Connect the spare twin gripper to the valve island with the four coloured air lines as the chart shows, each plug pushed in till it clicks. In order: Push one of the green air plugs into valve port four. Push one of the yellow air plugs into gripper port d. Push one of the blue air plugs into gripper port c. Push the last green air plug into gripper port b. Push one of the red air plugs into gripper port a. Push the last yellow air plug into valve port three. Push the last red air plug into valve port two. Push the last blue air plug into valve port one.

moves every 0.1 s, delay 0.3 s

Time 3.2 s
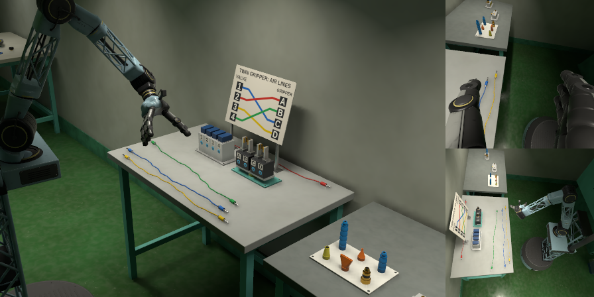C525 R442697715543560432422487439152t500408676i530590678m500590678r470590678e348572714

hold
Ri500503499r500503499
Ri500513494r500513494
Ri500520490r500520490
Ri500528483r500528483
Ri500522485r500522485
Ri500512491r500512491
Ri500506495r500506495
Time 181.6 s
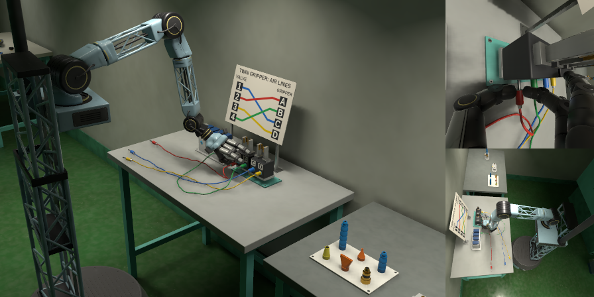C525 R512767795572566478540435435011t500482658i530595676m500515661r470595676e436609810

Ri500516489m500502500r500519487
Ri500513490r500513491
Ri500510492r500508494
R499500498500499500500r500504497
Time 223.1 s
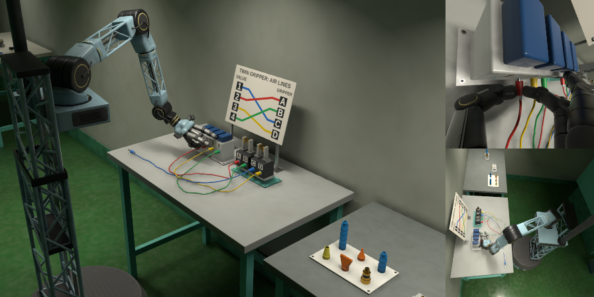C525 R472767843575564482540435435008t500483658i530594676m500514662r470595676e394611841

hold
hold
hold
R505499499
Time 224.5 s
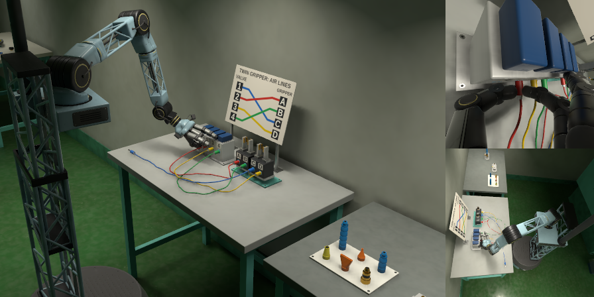C525 R472767844576563482537436433007t500483658i530594676m500514663r470595676e394611841

Rt500497500m500504500
Rt500495500i500509496m500506499r500510495
Rt500495500i500516492m500504498r500519489
R500500500t500497500i500525484m500501498r500520488
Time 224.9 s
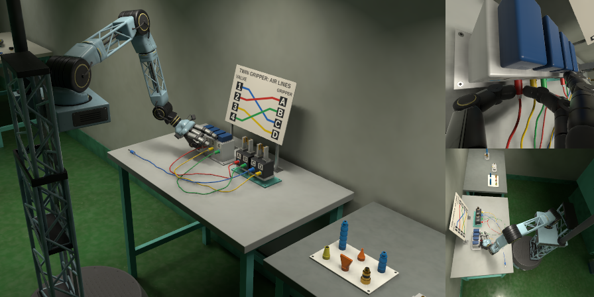C525 R473767843576563482538435434011t500481658i530594676m500516663r470595676e394611841

R498499500i500517489m500500499r500517488
R496497501t500496500i500514490m500504499r500511492
R492495501t500493500i500507494m500507499r500508494
R487493501500498500500t500494500i500504496r500505496
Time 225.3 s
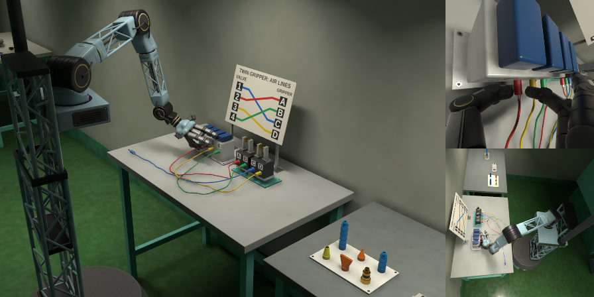C525 R473767843575563482538435434020t500476658i530609669m500520661r470611667e394611841

R480492501501495501500t500497500i500504497
R474492501502492502500i500503497
R470493501502489503500i500504496r500501499
R468497501503485505500
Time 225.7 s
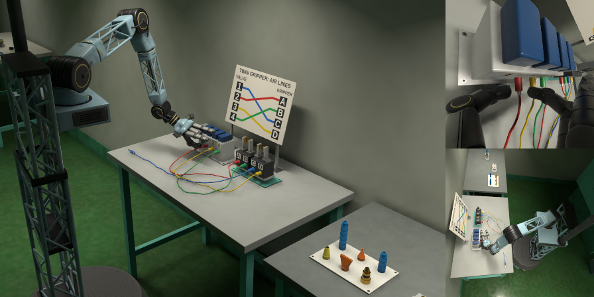C525 R470765843576563483539435435030t500472658i530620661m500525660r470623658e392609841

R467500501503483506500
R467501500503481506500
R467501500503481506500
R467502501503481507500
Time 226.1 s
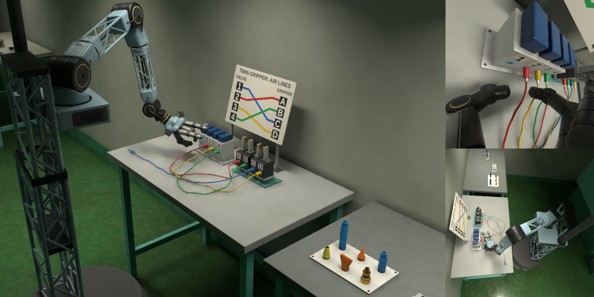C525 R458763844574567497552439440033t500471657i530624657m500527660r470624657e387602841

R467502502503480507500
R468502502503480507500
R468502502502480507500
R468502502502480507500
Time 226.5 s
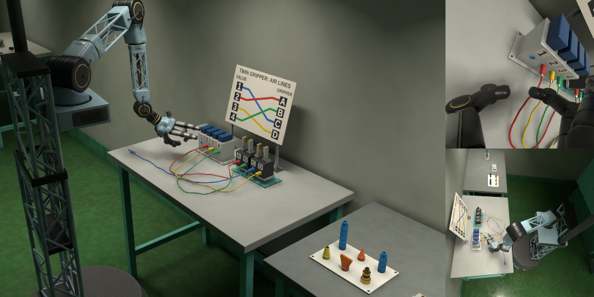C525 R444763845566572518571446454033t500471657i530625657m500527660r470625657e390598838

R468502502502480507500
R469502502501480507500e517498490
R470502502501480507500e515499491
R469503502500480507500e516499491
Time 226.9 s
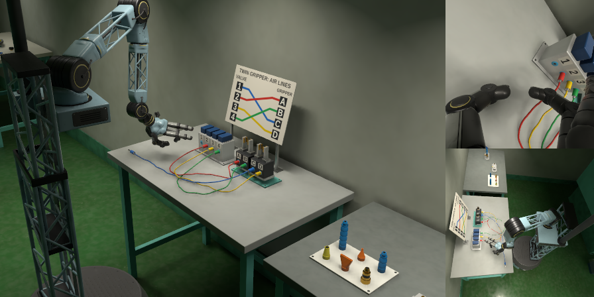C525 R430764847552577537585454475033t500471657i530625657m500527660r470625657e397596834

R469503502500480507500e518499490
R470504502500480507500e518500490
R470505502499480507500
R469505502498480507500
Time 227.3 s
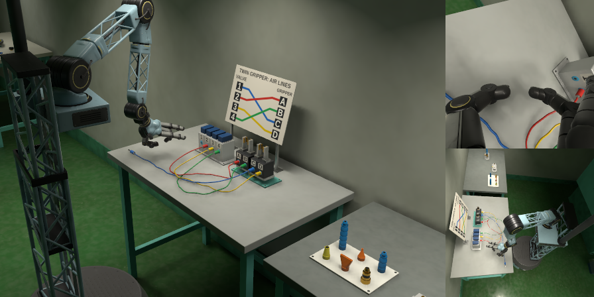C525 R416765848533581549593462500033t500471657i530625657m500527660r470625657e402595831

R469505503498480507500
R470507503498481507500
R471509502497481507500
R470511502497480507500
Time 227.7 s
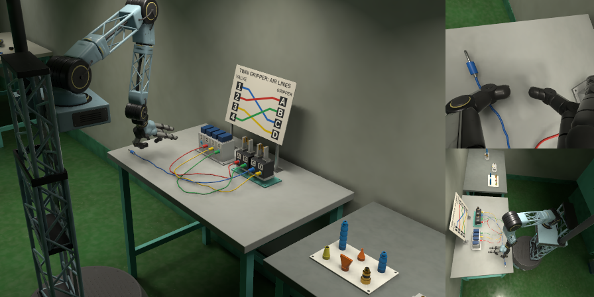C525 R403767849511584554592471527033t500471658i530625657m500527660r470625657e407595828

R472512503497482506500e513509496
R477512502497485505500e510510498
R483509503498488504500e510509497
R488507501498492503500e509507497
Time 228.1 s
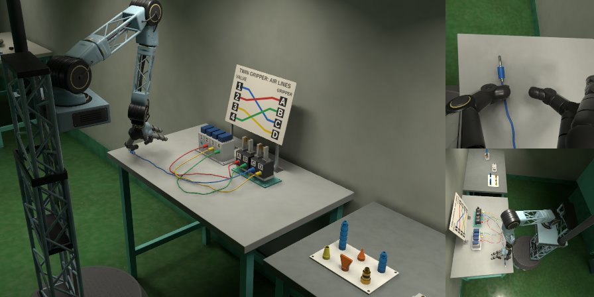C525 R389770850489586550583480552033t500471658i530625657m500527660r470625657e411596826

R494504500499495502500e507504497
Re504502498
hold
hold
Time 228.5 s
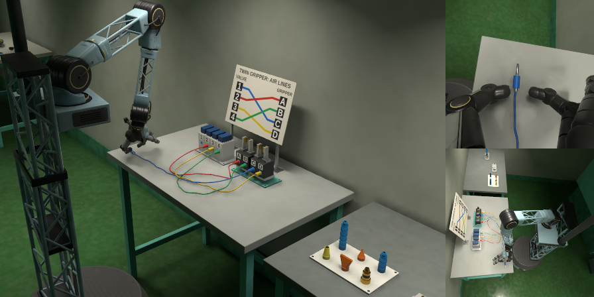C525 R381774851477586545574486566033t500471658i530625657m500527660r470625657e414600826

hold
hold
R500501500t500504500m500497500
R500502500500501501500t500502500i500499501m500498499
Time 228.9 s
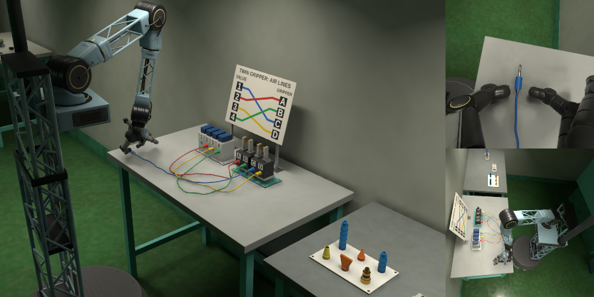C525 R381775851475586544573487568033t500471658i530625657m500527660r470625657e415600825

R500503500500502501500t500505499i500495504m500492497r500495504
R500504500500503500500t500502500i500500501m500498500r500501500
R500505500500503500500t500501500m500498500r500501500
R500505500t500505498i500497503m500492497r500497503
R501505499499502501500t500501500i500501499m500500501r500501500
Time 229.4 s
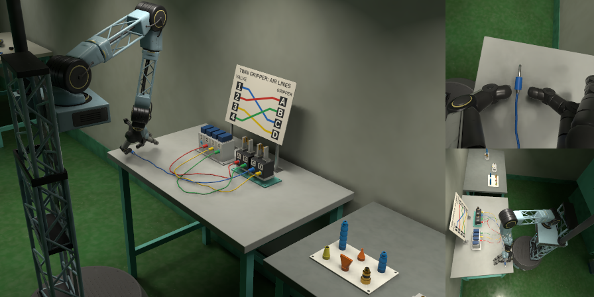C525 R381775851475586544574488567027t500473657i530623658m500524659r470624658e416601825

R501505499t500502499i500499501m500496499r500499501
R500505500t500499501i500503497m500504502r500503497
R500505500r500502498
R500505500t500499501
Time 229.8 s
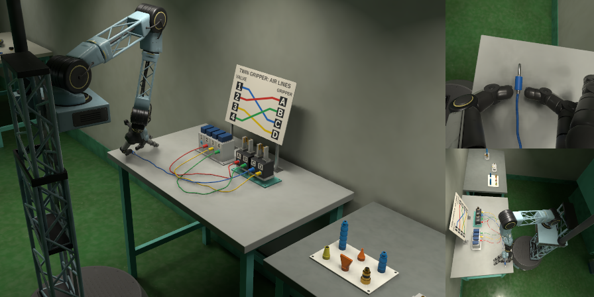C525 R381777851476586544576488564018t500477657i530622659m500518657r470621660e416604826

R500506500m500502501r500503497
R500506500
R500505499
R500499500r500504496
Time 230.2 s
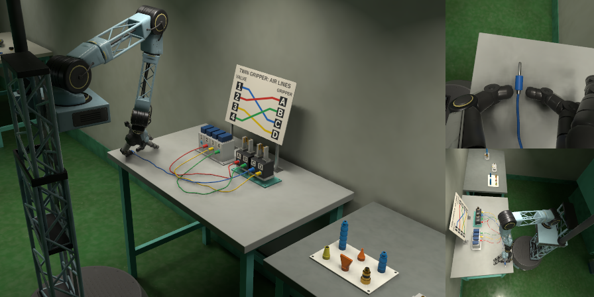C525 R381780851476586544576489564022t500476657i530624657m500521659r470622660e417606826

R501499500t500499502
hold
Rr500504496
hold
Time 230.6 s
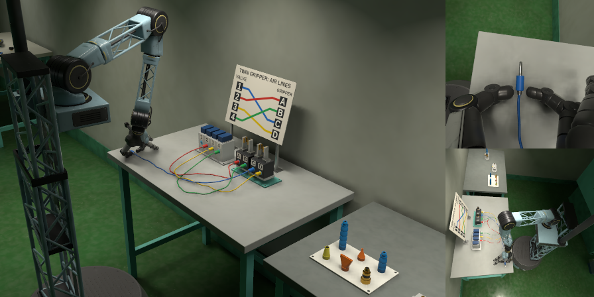C525 R381781851476586544576489564022t500477657i530625657m500522660r470622660e417607826

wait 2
Rt500501500m500499500r500503497
Rt500505500m500495500
hold
R500500500m500495500
Rt500503500m500495500
Rt500503500m500495500
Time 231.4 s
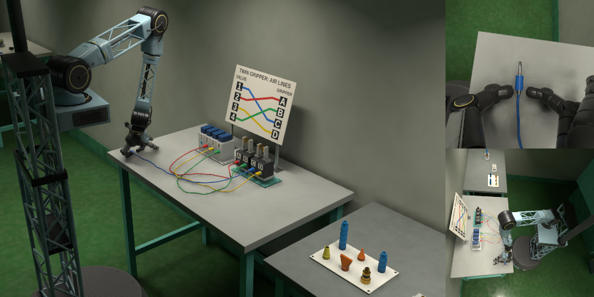C525 R381780851476586544576489564020t500477658i530625657m500521660r470621660e417607826

Rt500503500m500495500
Rt500499500m500499500
Rt500502498i500497503m500496497r500502498
Ri500496504r500501499
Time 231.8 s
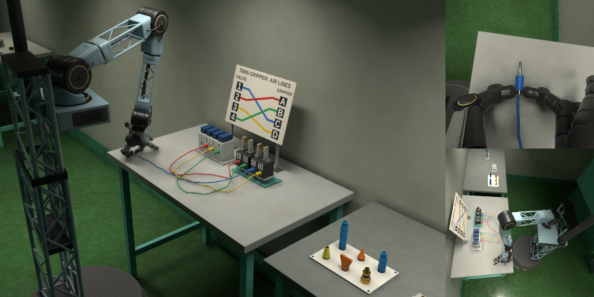C525 R381780851476586544576489564010t500482658i530625657m500515660r470621660e417607826

Rt500504498i500495505m500495498r500499500
Ri500494505m500494498
Ri500496503r500500499
Rt500504498m500493496r500501499
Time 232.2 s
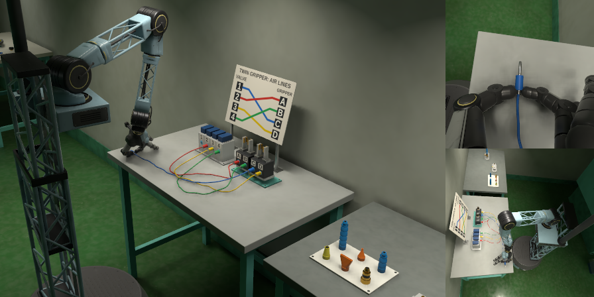C525 R381780851476586544576489564009t500482658i530623658m500514660r470620661e417607826

Rt500505498i500496503m500492496
R499500499500500500500t500506497i500494504m500491495r500501499
R500497499
R502494500500501500500t500507497i500495503m500489495r500501500
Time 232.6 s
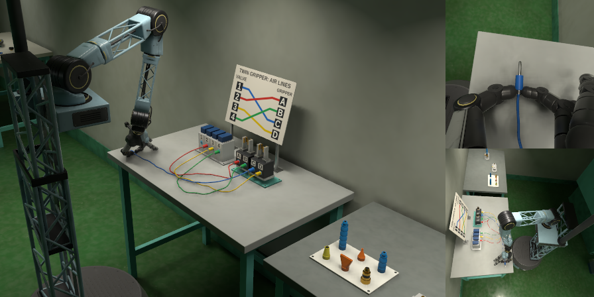C525 R381780851476586544576488564009t500482658i530617663m500513660r470616665e416607827

R506489500501504499500t500507496i500495503m500489494r500501499
R511485499502507498500t500508496i500495503m500488493r500501499
R517481499503511497500i500496503m500487493r500498501
R522480499503514495500t500509495i500496502m500486492r500495503
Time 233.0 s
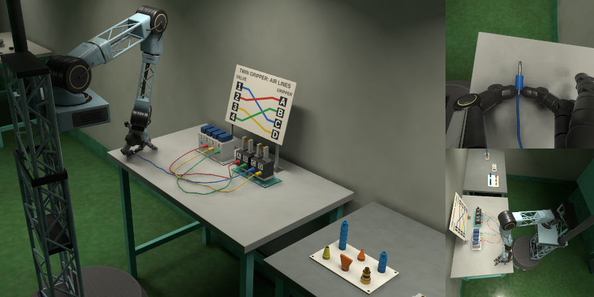C525 R381779851477586545576488563008t500482658i530611667m500514660r470613667e416605826

R527482499503516494500i500496502m500485491r500494504
R529486498503517494500t500510495i500496502m500484491r500493504
R530490498503518493500i500497502r500493504e485494507
R530492498502519493500t500511494i500497502m500483490r500494503e481496510
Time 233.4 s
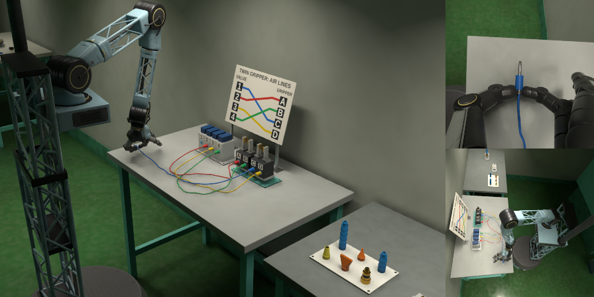C525 R388772850487586550584483551008t500482658i530606670m500513660r470612667e414599826

R529494499502519492500i500497502m500482489r500494503
R529495498502519492500t500512493i500497502r500494503
R530497497501519492500i500496502m500481488r500495503
R530498498501519492500
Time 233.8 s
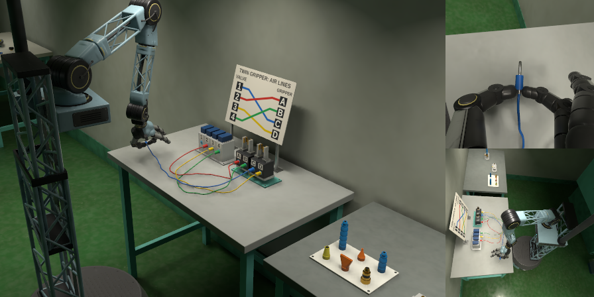C525 R400767850507584554592474528008t500482658i530602673m500513661r470604672e409595827

R529499499500519492500i500497501m500480488r500496502
R529500498500519492500
R529499499499519492500i500498501
R529500499499519492500
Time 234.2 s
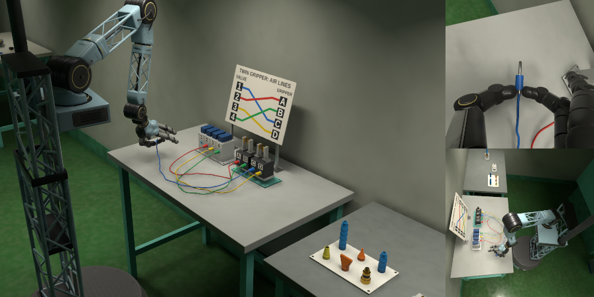C525 R413766849529581551593464503008t500482658i530598675m500513661r470598675e404595830

R529500499498519492500
R529500498497519492500
R529500499497519493500
R528501499496519493500
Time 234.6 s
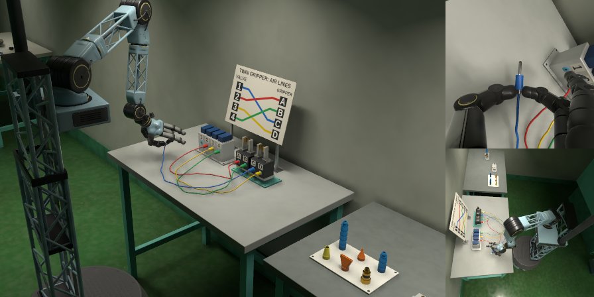C525 R426765848549577540587455479008t500482658i530596676m500513661r470596676e397597834

R529502499495519493500e473511514
R527502500495518494500e475512513
R527503500495518495500e478514512
R526503499495518495500e484515510
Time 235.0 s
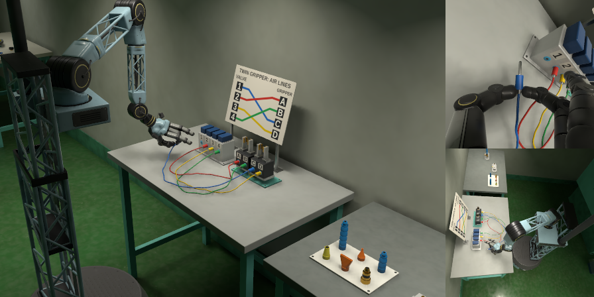C525 R438765846565573522574447459008t500482658i530595676m500513661r470596676e390599839

R522504500495516496500e492515507
R517503500496513497500e499513504
R512503500497509498500e503510502
R507502500498505499500e503506501
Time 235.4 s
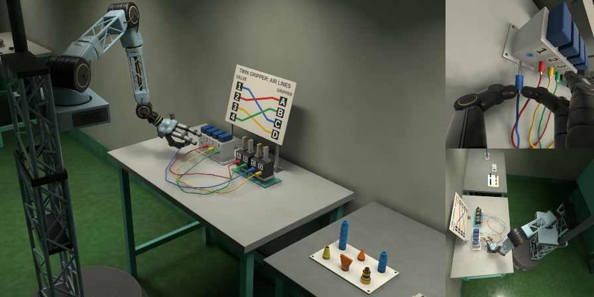C525 R450766845573569499557439446008t500482658i530595676m500513661r470596676e382604843

R503501500e500503501
R501500500499501500500
hold
R500500500500500500500
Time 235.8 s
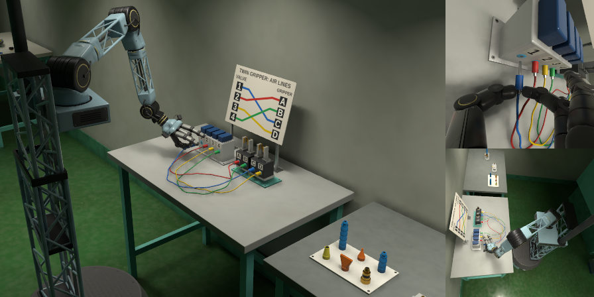C525 R455767845574566486548435441008t500482658i530595676m500513661r470596676e382608844

hold
hold
hold
R501500500t500516490m500475482
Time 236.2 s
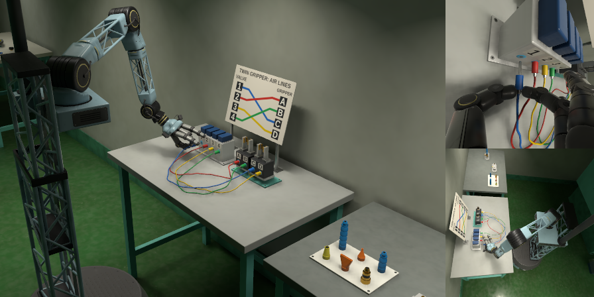C525 R456768845573566485547434442008t500482658i530595676m500513661r470596676e382609844

R502499500t500517489m500473481r500499500
R503499501500501500500t500518489m500472480
R504499502i500499500
R505500503
R505500503
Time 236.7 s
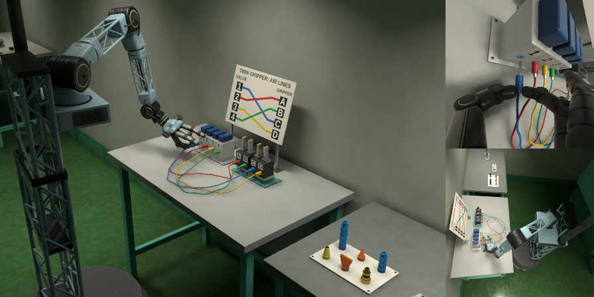C525 R456768845574566485547434442008t500482658i530595676m500513661r470595676e382609844

R504500503
R504500503500500501500
R505500503
R505500503
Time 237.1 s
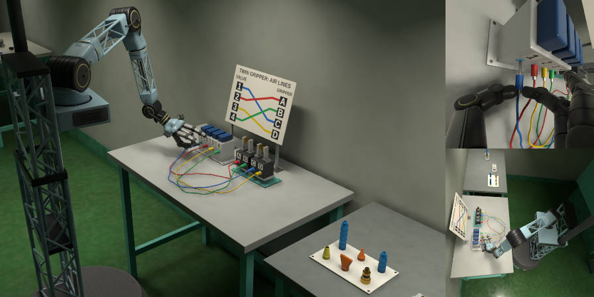C525 R458767846573566485547434441008t500482659i530594676m500513661r470594676e384609844

R504500503
R503499503
hold
hold
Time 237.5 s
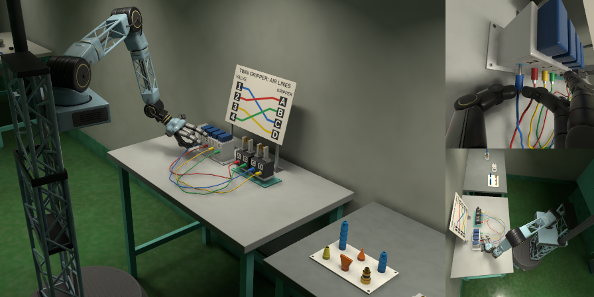C525 R459768847573567485548435441008t500482659i530594676m500513661r470594676e385609843

hold
R505500504501502498500
R507500505502505496500
R509499507503506496500
R509500506503506496500
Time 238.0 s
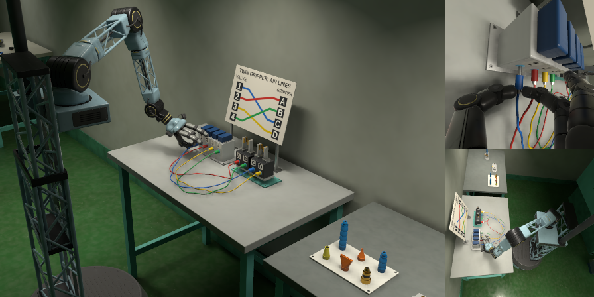C525 R460767848573567484548435441008t500482659i530594676m500513661r470594676e385609843

R512499508
R513500508
R513499509
R511500506
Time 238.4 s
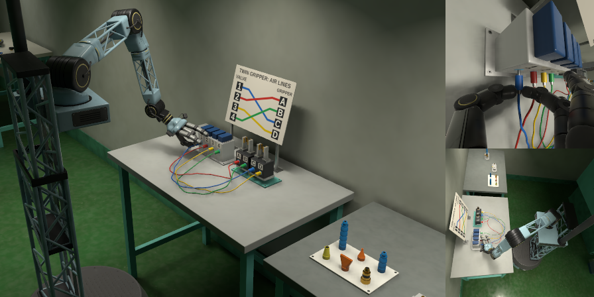C525 R461767850574564481540434436008t500482659i530594676m500514661r470594676e386611844

R508499504
R507500503
hold
R507500503501501499500
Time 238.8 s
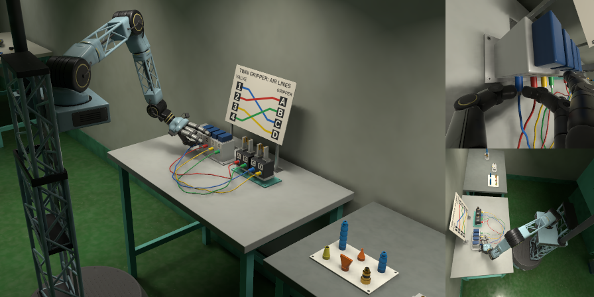C525 R464767852575564481539434436008t500482658i530594676m500514661r470594676e387612844

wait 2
R503500500
R499500497
R499500496
R499500496
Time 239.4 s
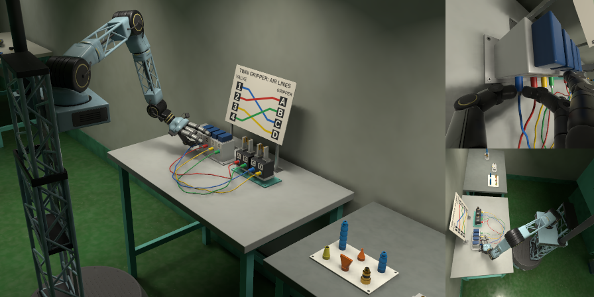C525 R464767852575563481539434435008t500483658i530594676m500514661r470594676e387612844

hold
hold
Rt500510494m500485491
R500500497t500499500m500499500
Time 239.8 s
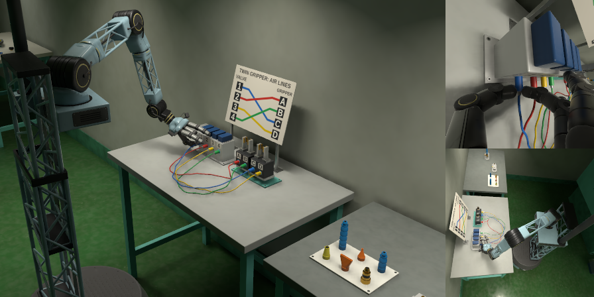C525 R464767851575563481539435435008t500482659i530594676m500513661r470594676e387612844

Rm500501500
Rt500499500
Rt500499500m500502500
Rt500499500i500502499m500502500r500502499
Rt500495500i500504498m500505500r500504498
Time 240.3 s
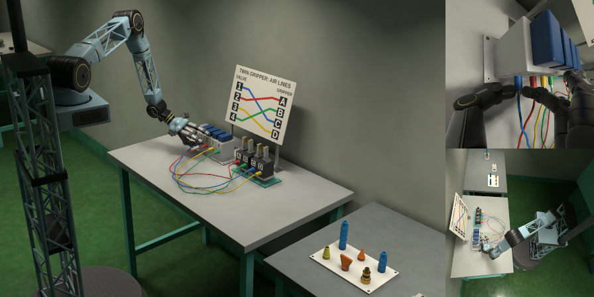C525 R463767851575563481539434435010t500481659i530594676m500514661r470594676e387612844

Rt500495499i500515492m500504499r500516491
Rt500497499i500517491r500520489
Rt500501499i500521487r500517490
R497498500t500498500i500516489m500503500r500512492
R494496500t500495500i500511491m500507500r500510492
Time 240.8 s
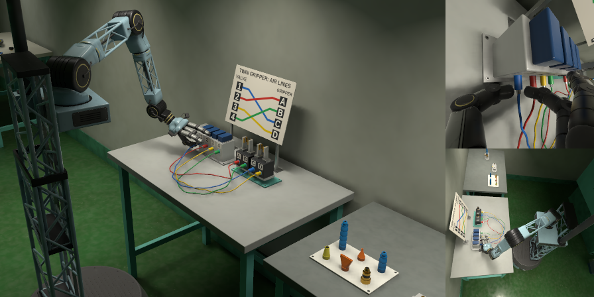C525 R464767851575563481538434435018t500477658i530603672m500518661r470604671e387612844

R489490499501499501500t500494500i500506495m500507500
R485485497503499502500t500501500m500501500r500505495
R481476492505498503500t500499500i500502498m500501500
R478470486508497504500t500496500i500501499m500504500r500502499
